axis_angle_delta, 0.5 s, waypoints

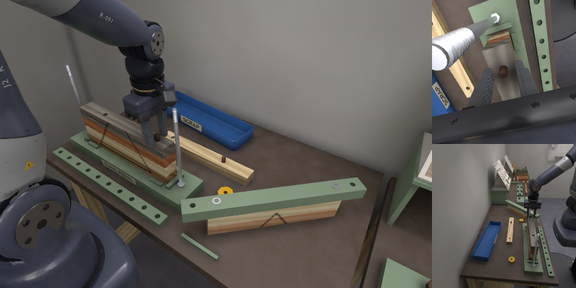R 370 50 970, 1 0 -100, -100 -2 -1, 34. Base. Camera 26 -363 1363, 64 45 -62, 58 -81 2

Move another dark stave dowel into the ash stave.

position: 0.1 -0.1 0.0; rotation: 0.58 0.24 0.77 0.4; gripper: 0.0
base: 0.0 0.0 0.0
